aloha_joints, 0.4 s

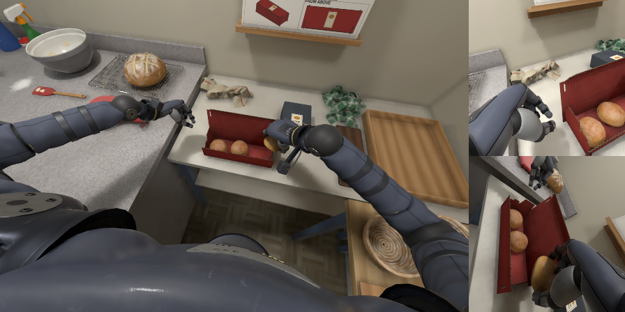R joints 37 32 -54 121 31 -69 7, 483 -38 137, 27 -4 -96, 56 82 12, 37, tips 15 11 125, 16 84 126, 6 44 73, -10 41 65, -21 39 59. L joints 34 74 -55 108 76 -25 33, 513 277 125, 4 -51 -86, -99 7 -9, 0, tips 15 -37 124, 16 -57 126, 6 -44 74, -10 -40 66, -22 -39 60. Torso joints 781. Base. Camera 116 16 636, 49 12 -86, 23 -97 0
[0.587, 1.292, -0.955, 1.889, 1.326, -0.442, 0.583, 0.00, 0.015, -0.037, 0.124, 0.016, -0.057, 0.126, 0.006, -0.044, 0.074, -0.010, -0.040, 0.066, -0.022, -0.039, 0.060, 0.645, 0.565, -0.942, 2.105, 0.547, -1.207, 0.126, 0.39, 0.015, 0.011, 0.125, 0.016, 0.084, 0.126, 0.006, 0.044, 0.073, -0.010, 0.041, 0.065, -0.021, 0.039, 0.059, 0.781, 0.000, 0.000, 0.000]

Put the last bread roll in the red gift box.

[0.587, 1.275, -0.957, 1.892, 1.303, -0.449, 0.596, 0.00, 0.015, -0.038, 0.125, 0.016, -0.057, 0.126, 0.006, -0.044, 0.074, -0.010, -0.040, 0.066, -0.022, -0.039, 0.060, 0.672, 0.402, -1.030, 2.012, 0.366, -1.272, 0.163, 0.37, 0.015, 0.013, 0.125, 0.016, 0.083, 0.126, 0.006, 0.044, 0.073, -0.010, 0.041, 0.064, -0.021, 0.039, 0.059, 0.781, 0.000, 0.000, 0.000]
